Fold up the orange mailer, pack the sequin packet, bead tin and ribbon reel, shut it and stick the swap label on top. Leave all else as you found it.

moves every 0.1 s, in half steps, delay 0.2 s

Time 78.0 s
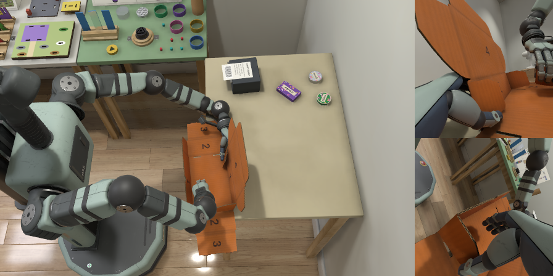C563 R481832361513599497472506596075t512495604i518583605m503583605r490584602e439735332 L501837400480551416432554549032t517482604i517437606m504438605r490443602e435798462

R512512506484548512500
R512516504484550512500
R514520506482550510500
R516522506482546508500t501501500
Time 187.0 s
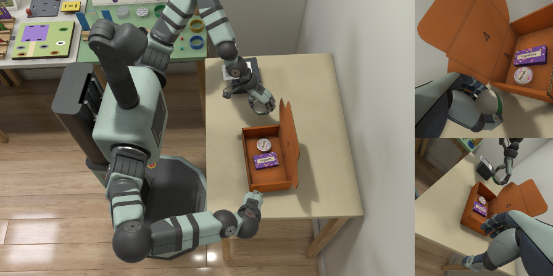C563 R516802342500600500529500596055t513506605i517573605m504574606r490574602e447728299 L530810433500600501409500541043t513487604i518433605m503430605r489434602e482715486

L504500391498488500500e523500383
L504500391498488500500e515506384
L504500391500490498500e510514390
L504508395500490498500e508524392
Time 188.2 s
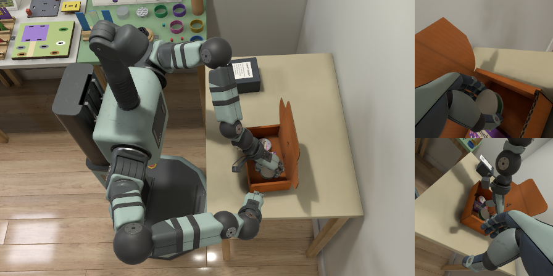C563 R517802341500600500529500596055t513506605i517573605m504574606r490574602e447728299 L536832384500600500403500526043t513487604i518433605m503430605r489434602e496733435

L502522502
L498512502t501489499i499503500m500506499
L498504502500498500500
hold
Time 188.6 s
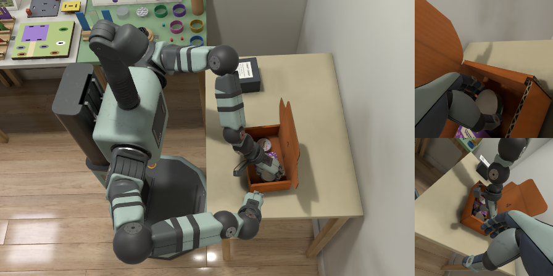C563 R516802341500600500529500596055t513506605i517573605m504574606r490574602e447728299 L536837384500600500403500526043t513487604i518433605m503430605r489434602e499738434

hold
hold
hold
L498496502t498489499i500504500r501502500
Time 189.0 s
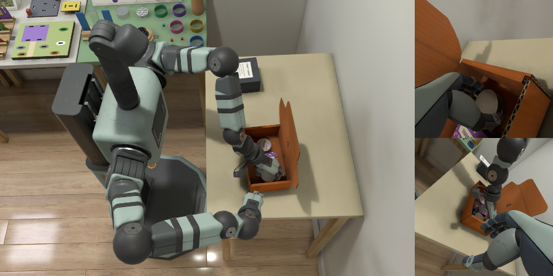C563 R516802341500600500529500596055t513506605i517573605m504574606r490574602e447728299 L536838384500600500403500525043t514487604i518432605m503430605r489434602e499738434

L498496504
hold
hold
hold
Lt500494500i500502500m500503500r500501500
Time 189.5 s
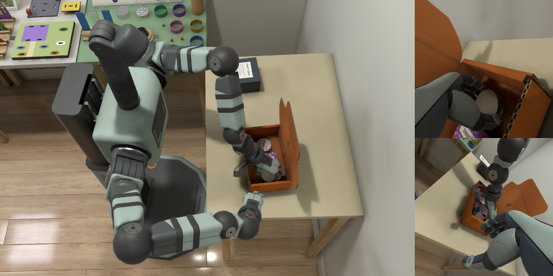C563 R516802341500600500529500596055t513506605i517573605m504574606r490574602e447728299 L536837385500600500403500525044t513487605i518432605m503430605r490434602e499738434

Lt501500500i500499500m500501500r500501500
Lt500501500m500499500r500499500
Li500499500
Lt499500500i500499500m500499500r500498500
Lt500501500i500498500m500498500r500498500
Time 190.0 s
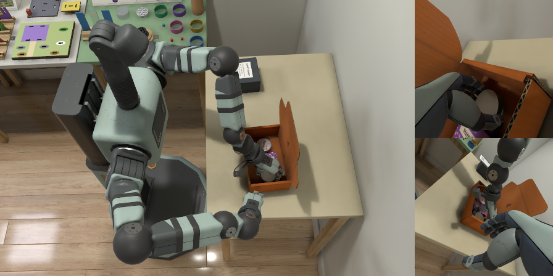C563 R516802341500600500529500596055t513506605i517573605m504574606r490574602e447728299 L536837385500600500403500525047t514490605i518431605m503429605r490433602e499737434

Lt500505500i500495500m500495500r500494500
Lt499510500i500492500m500492500r500490500
Lt499511500i500491500m500491500r500489500
Lt499507500m501494500r500493500
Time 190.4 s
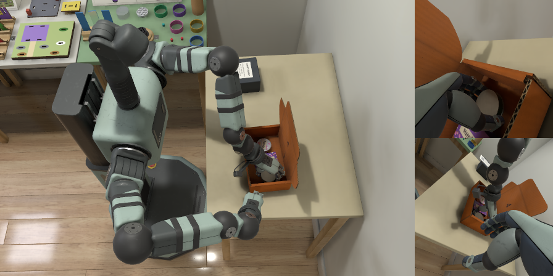C563 R516802341500600500529500596055t513506605i517573605m504574606r490574602e447728299 L536837385500600500403500525056t513494605i518426605m503424605r490427602e499737434

Lm501498500
Lm500501500
L498496502
Lm500501500
R510498503507506505500
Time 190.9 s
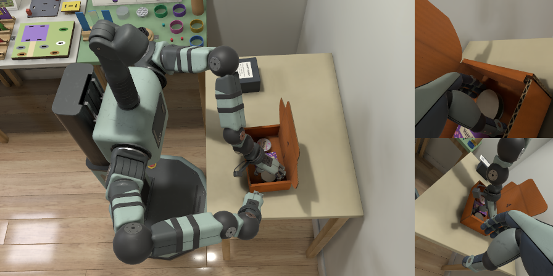C563 R516802341500600500529500596055t513506605i517573605m504574606r490574602e447728299 L536837385500600500403500525068t512501605i518420605m503420605r490420602e499737434

R531496505520518518500
R547496505531528527500 L500492500
R553498502535532528500 L500480500
R552500500535532528500 L498462502
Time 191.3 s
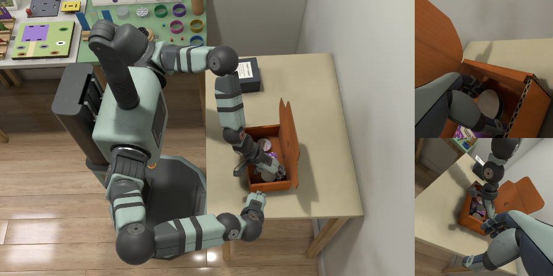C563 R520801342493599510537494593055t513506605i517573605m504574606r490574602e452732298 L536837385500600500403500525068t512501605i518420605m503420605r490420602e498737434

R548500501535532528500 L496446502
R549500503535532528500 L495432507
R551502502535532528500 L491422513500496502500
R548504501535532528500 L485422526503490508500
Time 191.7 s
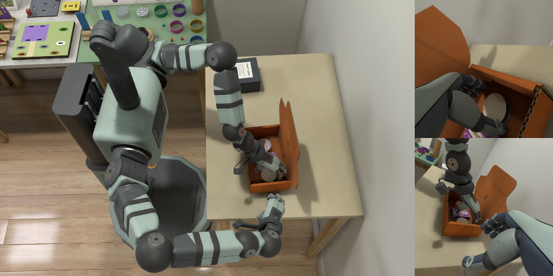C563 R531801343478590537559482579055t513506605i517573605m504574606r490574602e460744296 L536829384500600500403500525068t512501605i518420605m503420605r490420602e495730437

R546506499535532528500 L476428539504484514500
R546506499535534528500 L476446539504484514500
R546508499535534528500 L487474524
R544510499535532526500 L495494507
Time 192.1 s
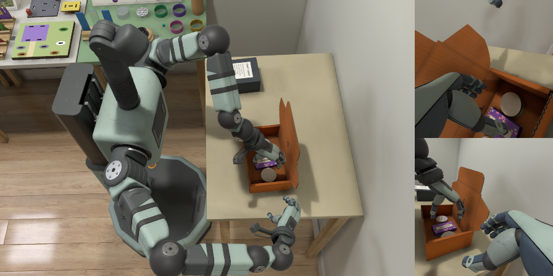C563 R543802344472569567581480555055t513506605i517573605m504574606r490574602e465757295 L532812391493600501402493516068t512501605i518420605m503420605r490420602e490720444

R544512499535532528500
R542512501535532528500
R539512504535532528500
R539512508533530526500
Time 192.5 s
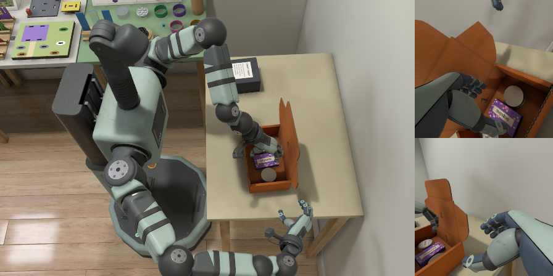C563 R552804344477548585593486533055t513506605i517573605m504574606r490574602e468769295 L532812391492600502401491515068t512501605i518420605m503420605r490420602e490720444

R544514513531528523500
R554516530522520518500
R568516549
R560512550502502502500
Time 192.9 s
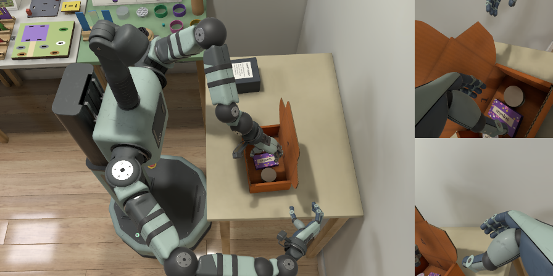C563 R561806346489523597599498512055t513506605i517573605m504574606r490574602e471778299 L532812391492600502401492515068t512501605i518420605m503420605r490420602e490720444

R529506529
R505500508
hold
hold
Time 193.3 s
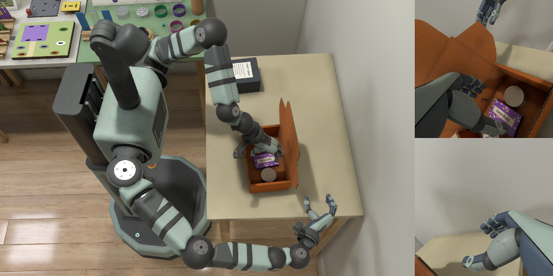C563 R571809354490521597600501510055t513506605i517573605m504574606r490574602e479781306 L532812392492600502401491515068t512501605i518420605m503420605r490420602e490720444

hold
hold
R499496506 L501500506
hold
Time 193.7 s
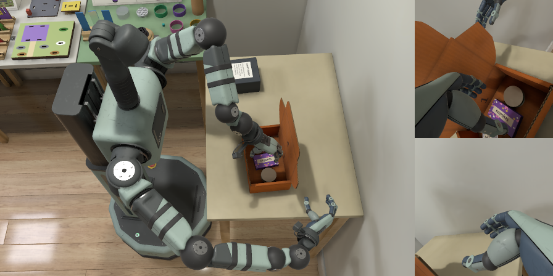C563 R571808353491521597600500510055t513506605i517573605m504574606r490574602e479781306 L532812391492600502401492515068t512501605i518420605m503420605r490420602e490720444

L498500502
hold
hold
L466492524499496506500i500501500m500502500r500501500
L432486544499490512500t500497500i500505500m500505500r500505500
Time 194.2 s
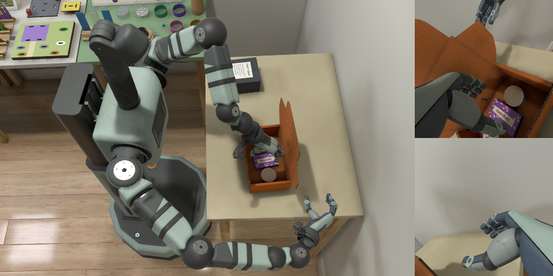C563 R571808354491521597600500510055t513506605i517573605m504574606r490574602e479781306 L532812392492600502401492515068t512501605i518420605m503420605r490420602e490720444

L416482556502488514500t500493500i500508500m500505500r500508500
L417490552502488514500t500491500i500505500m500505500r500504500
L441520527501492512500t500497500i500505500m500505500r500504500
L466554502501494508500t500498500i500504500m500505500r500503500e526530477
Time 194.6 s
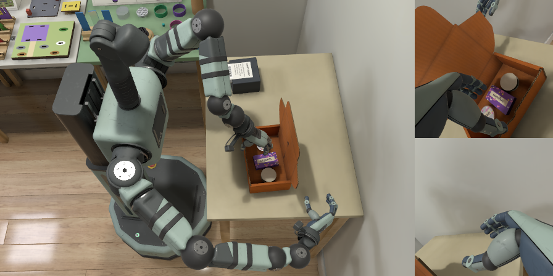C563 R571808354491521597600500510055t513506605i517573605m504574606r490574602e479781306 L519809400484599501402484509059t512497605i518426605m504424605r490426602e486714452

L487582489t500498500
L497592490t501492500i500504500r500502500
L500582496t500501500i500501500
L498566500t500500499
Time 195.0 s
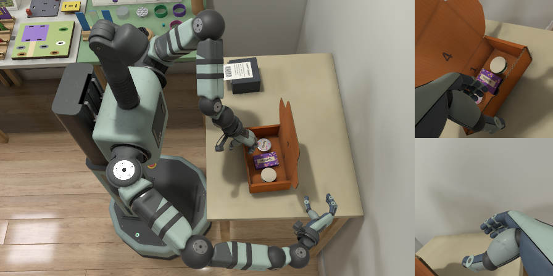C563 R571808354491521597600500510055t513506605i517573605m504574606r490574602e479781306 L513822400479598501402479505050t512493605i518430605m504430605r490429602e492722446

L498550502i500499500
L498540504
L498528502
L498522502
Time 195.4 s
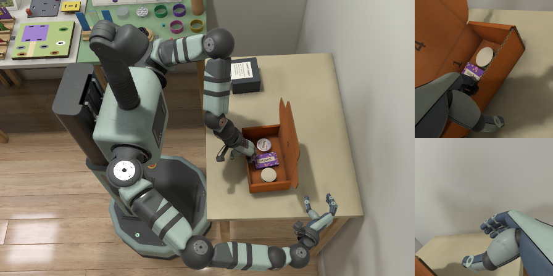C563 R571808354491521597600500510055t513506605i517573605m504574606r490574602e479781306 L513835400479598501402479505048t513491604i518431605m504430605r490430602e496729440

hold
Li500497500
hold
Li500496501
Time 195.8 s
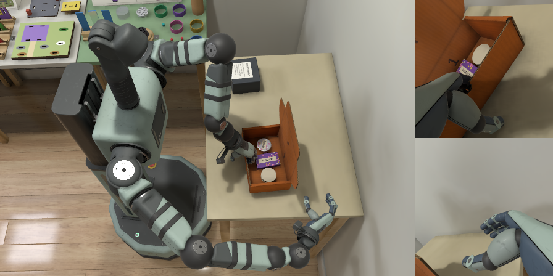C563 R571808354491521597600500510055t513506605i517573605m504574606r490574602e479781306 L513837400481598501402481505046t513492604i518433605m503432605r490430602e497731439

R499498506 Li500495501m500497501
R491498529 Li500494501
R484498554 L494512503i500493501m500496502
R482498558
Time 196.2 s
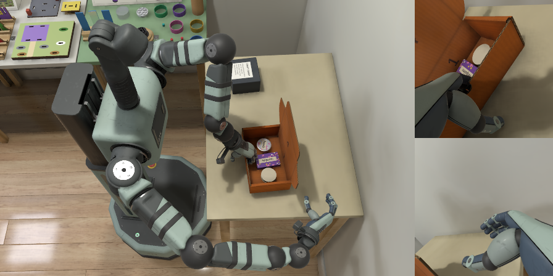C563 R571808355491521597600500509055t513506605i517573605m504574606r490574602e479781305 L513837400481598500402481505046t513491604i517434605m503432605r490430602e497731439

R483500546 Li500492501
R471500525500494500500 Lm500496501
R453500511500486500500 Li501491500m500495501
R442498505500482500500e471496475 Li501490500
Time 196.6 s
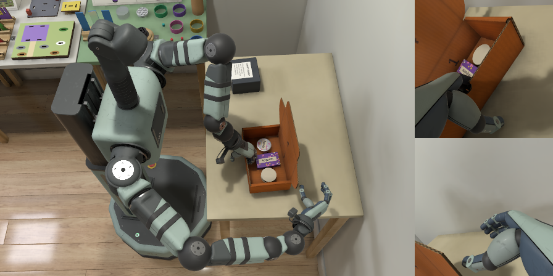C563 R566808365489521597599500511055t513506605i517573605m504574606r490574602e477780303 L513837400482598500402482505046t513491604i517433606m503432605r490430602e497731439

R438498507500482500500e473498477
R442498519500484500500e476498481 Li501489500
R447500532500486500500t500496499 Lm500494501
R459500549500488500500t500495499 Li501488499
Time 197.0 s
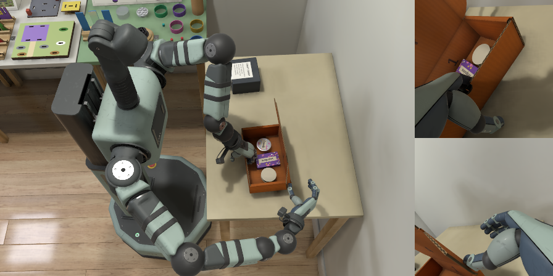C563 R555808366479521596598500521051t513509605i517573605m504574606r490574602e471779299 L513837400482598501402482505047t513491604i517433605m503432605r490430602e497730439

R472502557t501494500
R487500560500504500500t501493500 Li501488499m500494501
R500498556500516500500 Li501488500
R514498549500526500500 Lm500494502
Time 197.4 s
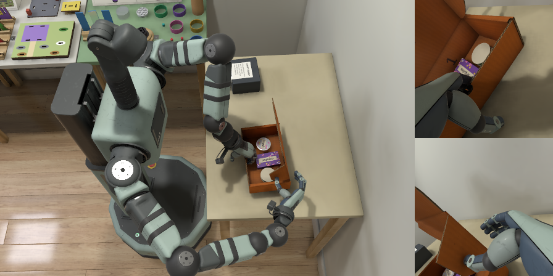C563 R547808375473521594596500527055t512506604i517573605m504574606r490574602e471778298 L513837400482598501402482505048t513491604i518432605m503431605r490430602e497730439

R522500538500530500500
R519500522500520500500t501500500
R509500509t501501500
Rt500502500 Li501493500
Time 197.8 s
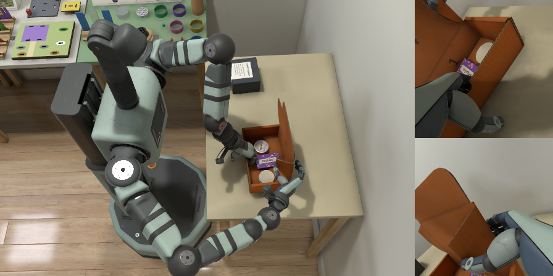C563 R550808384490520597600500510059t513502604i517573605m504574606r490574602e472779299 L513837400482598501402482505050t513491604i518428605m503430605r490430602e497730439

R502502502498502500500t500503501 Li501494500
Rt500503501 Li501494501
R500500502t500504501 Li501495501
hold
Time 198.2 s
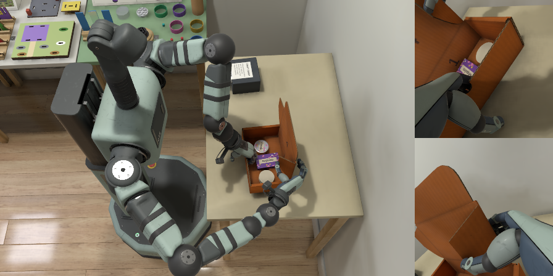C563 R551808384491521597600500509058t513503604i517573605m504574606r490574602e472779299 L513837400482598501402482505050t513491604i518428605m503430605r490430602e497730439

Rt499500500i500498500m500499500r500499500 L496514502i501495500
R500498502t499498500i500494501m500495500r500495500 Li501495500
R500496502 Lm500496501
R500492502i500495500m500495500r500495500 Li501496500
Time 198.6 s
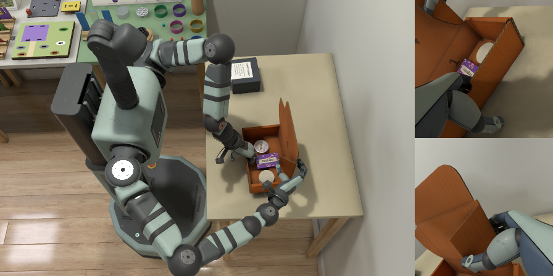C563 R551808384491521597600500509056t514504605i517572605m504573606r490573602e472779299 L513837400482598500402482505050t513491604i518429606m503430606r490430602e497730439

R500492502t500498500i500495500m500495500r500495500
R500492502i500494500m500495500r500495500
R498492502i500494500m500494500r500495500 Li501496500
R498490502t501499500i500494500m500494500r500495500 Lm500496500
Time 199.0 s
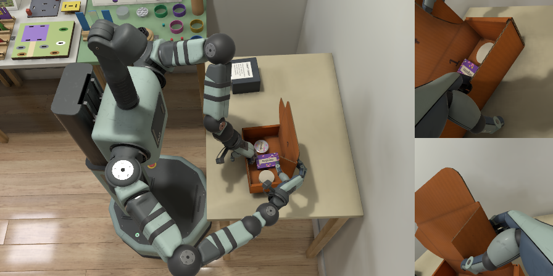C563 R551806384491521597600500509052t512501605i517564606m504566606r490566602e471778298 L513837400482598500402482505049t513491604i518429606m503430606r490430602e497730439

R500492502t501499500i501493500m500494500r500495500 Li501497499
Ri501498500m500494500r500495500 Li501497500
R500498502m500494500r500495500
Rt501500500i500500499m500494499r500495500
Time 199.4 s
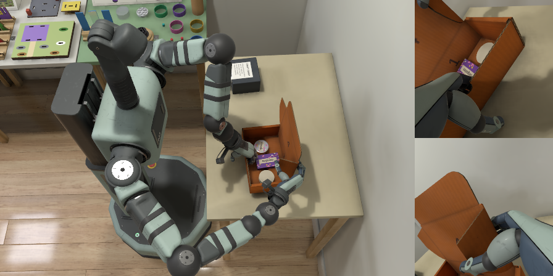C563 R551805384492521597600500509049t512498604i518559606m504560606r490561602e471778298 L514837400482598500402482505049t513491604i518429605m504430605r490430602e497730439

Rt501514501i499490497m500497498r500493500 Li501497501m499496501
Rt502530499i499482495m500494497
Rt503544494i499477492m500490496r500495498
Rt503537494r500493498 Li501498500
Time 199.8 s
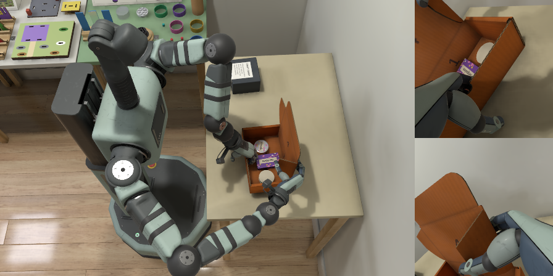C563 R551805384492521597600500509045t512499605i518556605m504557605r490556603e471778298 L514837400482598500402482505049t513491604i518430605m503430605r490430602e497730439

Rt502528489i499476490m500484496
Rt501517492i498475491m500485498r500498500
R500498498t501518491i498474489m501486497r500498500 Lm500497501
Rt503524489i497475486m502487496r500498500
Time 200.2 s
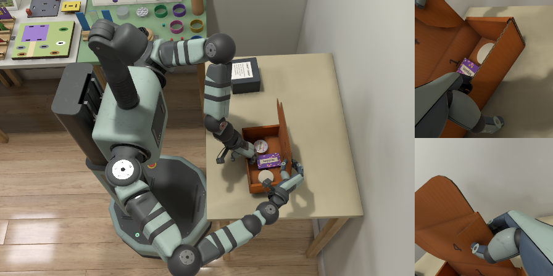C563 R551805384491521597600500509003t513528603i517543603m503545603r490549601e471778298 L514837400482598500402482505049t513491604i518430605m503430605r490430602e497730439

R498500500i498483490m503489496
Rt502522492i498488494m502492498 Li500498500m500497501
Rt501513496i499493496m501495498 Lt500502501i500495500m500494501r500497500
Rt500502499i500498499m500499498r500501500 Lt500503501i500494500m500493501
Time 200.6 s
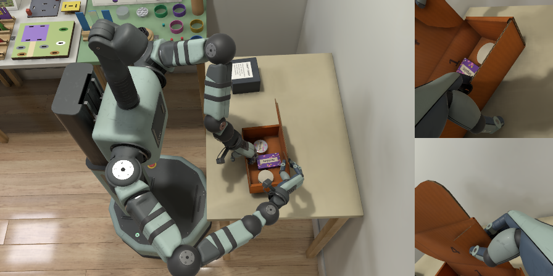C563 R551805384492521597600500509003t512524604i518537604m503540605r490547601e471778298 L514837400482598500402482505049t513491604i518430605m503430605r490430602e497730439

R496500500t500499500i499500500m499500499 Li500493500m500492501
R496500498i500503501m499501499r500502500
R496500496t500501500i500504501m500501499r500502500 Li500493500m500492501
R495500492t500500499i500501500m500501499r500502500
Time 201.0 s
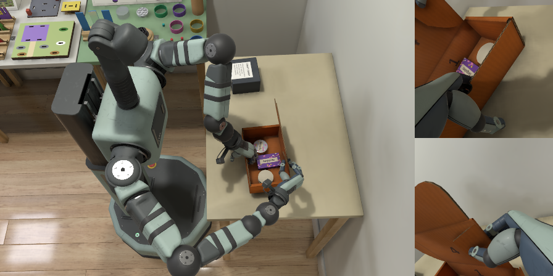C563 R551805383492521597600500509007t512520604i517538604m503542605r490548601e471777298 L513837400482598501402482505053t513494605i518429605m503428605r490427602e497730439

R494500485t500498499i500506500m499503499r500505500 Li500493500
R493500475t501495500i501513499m499509499r500509501
R492500465t501492500i501521497m500516499r500511501 Li500493500m501492501
R491500453t502488501i500526496m501518499
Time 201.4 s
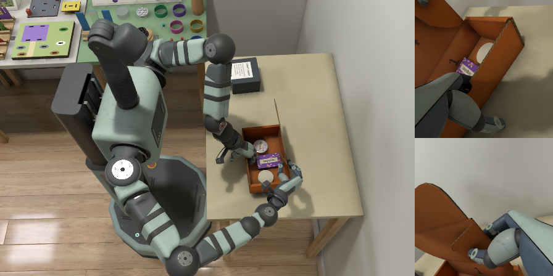C563 R550805381491521597600500509015t511517604i518543606m502546605r490551601e469777296 L513837400482598500402482505054t513495605i518428605m503428605r490427602e497730439

R492500443t501487500i499524497m502520498r500510501 L496510502i500492500
R491500437t500491500i499512501m502520497r500512500 L496502502
R491500437t500497500i500502503m501508500r500509500 L496488502
R489500435t500501500i500497503m500499502 L496472502
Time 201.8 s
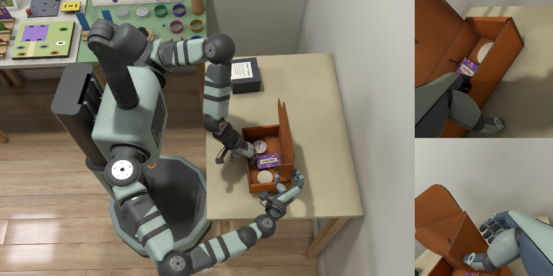C563 R548805371492521597600500509052t513505604i518571602m503568604r489563602e463776293 L513837400482598501402482505056t513495605i518427605m504425605r490427602e496730439

R488498447t500503501m500494503r500501500 L496452502i500502500m500500501
R491496471 L494432505i500506500m499505499
R481494494492502501500t500503500 L493420507m499506499
R454490505472506501500t500503500 L495414509e468454542
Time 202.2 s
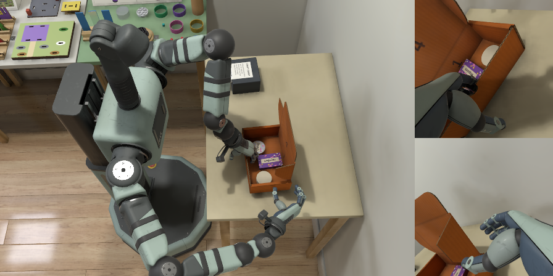C563 R546805358492521597600500509053t513505605i518570605m504571605r489570602e458775290 L513830400480598501402480505061t513495605i518422605m504421606r490427602e493724443

R426484508454512499500t500503500 L504422522m500502500e476464551
R412482508446514500500t500502500 L530440549i500501500
R410484508444514500500 L553458577
R417488513444512502500 L563472592498500500500
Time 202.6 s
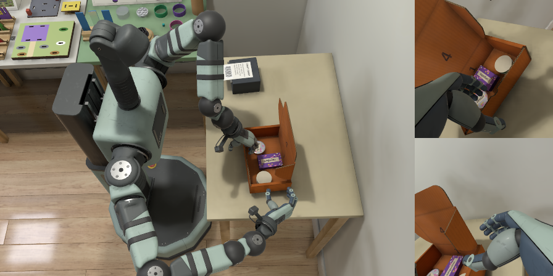C563 R536804358497542591600501502049t513508605i518570605m504570606r489570602e445768285 L513814403480598501402480505056t513495605i518426605m503426605r490427602e488715455

R428492520446508502500 L559476592490496497500
R442496535446498502500 L544480588473486489500
R456502553448488506500e573452524 L528484587458478483500
R474504571449480510500e612436544 L520488588450474482500
